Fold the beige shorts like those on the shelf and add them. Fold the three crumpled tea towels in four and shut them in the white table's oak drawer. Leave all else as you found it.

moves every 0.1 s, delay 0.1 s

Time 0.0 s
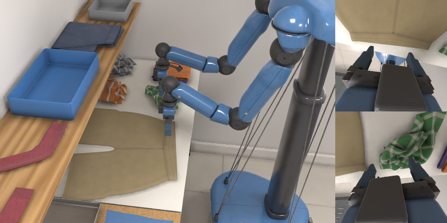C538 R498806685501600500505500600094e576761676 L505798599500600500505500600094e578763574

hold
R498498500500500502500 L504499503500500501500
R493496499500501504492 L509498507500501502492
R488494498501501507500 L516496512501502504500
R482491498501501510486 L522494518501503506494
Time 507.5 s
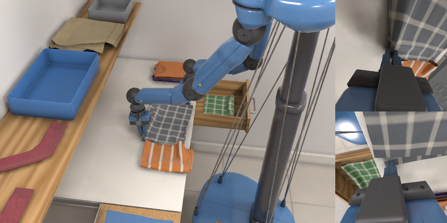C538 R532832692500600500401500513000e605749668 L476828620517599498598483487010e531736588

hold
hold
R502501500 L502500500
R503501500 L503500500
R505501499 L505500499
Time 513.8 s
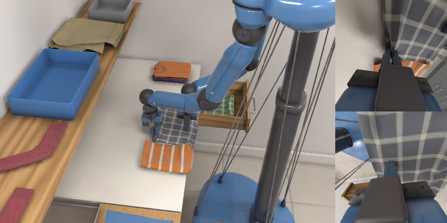C538 R529832636500600501401500513000e599749665 L491829619517599498598483487010e546744581

R500493500500500500510 L500500500500500500515
R499486503500499503508 L499490500
R498475509500497507511 L496473501500500500512
R497472514500495510500 L494468501500501501500
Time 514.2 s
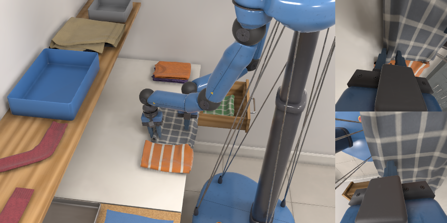C538 R528828636498600501401498513000e601749666 L491827619517599498598483487030e546744581

R495477515500494511506 L493474501501504504503
R494483515499493512500 L491481502503506507500
R493487515499492513514 L488486503504508508500
R491488515499492513500 L487490503503509509500
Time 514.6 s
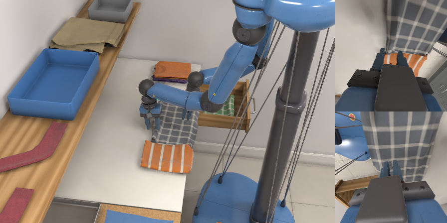C538 R527818643482598499402482504016e612749670 L487815619511599500598489481037e549745579

R490489514498492513505 L487491504503509510505
R489490514498492513500 L487491506504509510500
R488490515498492513505 L487491506504509510503
R487491515498491513500 L485492507504509510500
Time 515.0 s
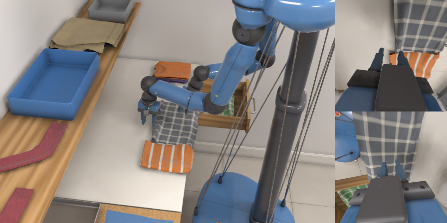C538 R522813649464593493407463493025e621748671 L482811621497600505595504468042e552746578

R487492515498491513504 L484494508504509510500
R485493515498492513500 L484495508504509511500
R484494515499492513504 L484495508504509511505
R485495515499493513500 L484496508504509510500
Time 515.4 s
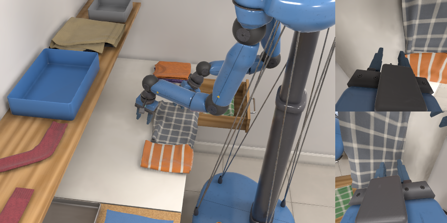C538 R516810656448584484418446483034e626747669 L475808625482598512587521456045e554747576

R485496515498493512500 L484497509504508509500
R487497513499494510500 L486498508503507507500
R490498510500496507500 L489499506502505505500
R494499505500498504500 L494499503501502503500
